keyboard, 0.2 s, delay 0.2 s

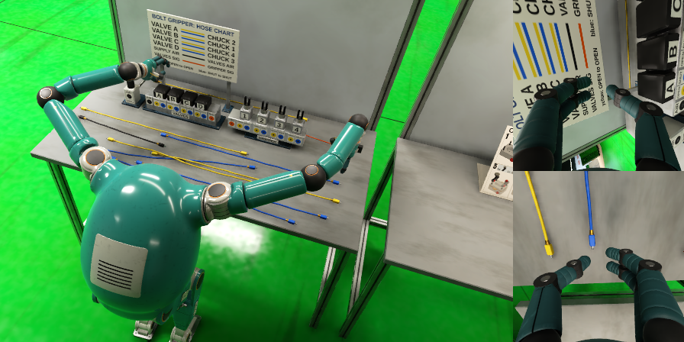R 459 1201 1185, 0 100 0, 29 0 96, 22, tips 0 -20 145, 12 18 147, -12 19 147. L -317 1043 1566, 44 42 79, -30 90 -31, 21, tips 0 20 145, 12 -19 146, -12 -19 146. Base. Camera 1293, 6 73 69, 100 -8 0

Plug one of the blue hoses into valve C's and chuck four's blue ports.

R> f1 L> d2 f27 s12 k8 q2 j1
